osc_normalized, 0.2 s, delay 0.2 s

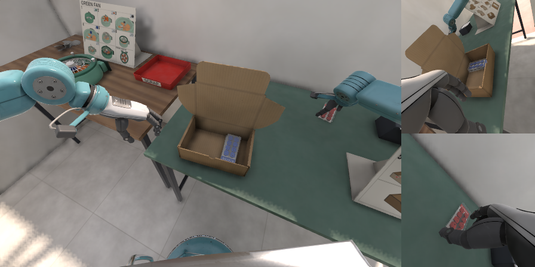R 551 -577 57, -12 -19 -97, 68 -73 6, 63, tips 58 34 119, 23 115 119, 4 108 127. L 446 133 154, -3 -1 -100, -31 95 0, 57, tips 15 -11 125, 21 -83 126, 4 -83 125. Base. Camera 166 -7 513, 60 -6 -80, -9 -100 0

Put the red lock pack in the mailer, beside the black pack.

[0.000, 0.000, 0.000, 0.000, 0.000, 0.000, 0.41, -0.020, 0.023, -0.017, 0.001, 0.020, -0.024, 0.000, 0.010, -0.009, 0.000, 0.000, 0.000, 0.000, 0.000, 0.000, -0.19, 0.000, 0.000, 0.000, 0.000, 0.000, 0.000, 0.000, 0.000, 0.000, 0.000, 0.000, 0.000]
